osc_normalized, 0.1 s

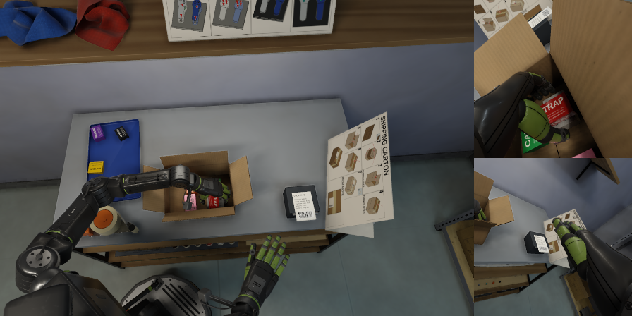R 438 -222 298, 29 5 -95, 93 20 30, 30, tips 55 104 74, 27 144 97, 4 154 102, -18 145 97, -40 122 85. L 554 78 56, -7 -8 -99, -73 68 0, 74, tips 15 -3 124, 21 -90 125, 4 -93 125, -12 -91 122, -27 -89 109. Base. Camera 314 -238 1237, 34 28 -90, 66 -75 1

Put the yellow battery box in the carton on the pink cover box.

[0.000, 0.000, 0.000, 0.000, 0.000, 0.000, 0.38, 0.000, 0.000, 0.000, 0.000, 0.000, 0.000, 0.000, 0.000, 0.000, 0.000, 0.000, 0.000, 0.000, 0.000, 0.000, 0.003, 0.002, 0.040, 0.000, 0.000, 0.000, -0.51, 0.000, 0.000, 0.000, 0.000, 0.000, 0.000, 0.000, 0.000, 0.000, 0.000, 0.000, 0.000, 0.000, 0.000, 0.000, 0.000, 0.000, 0.000]
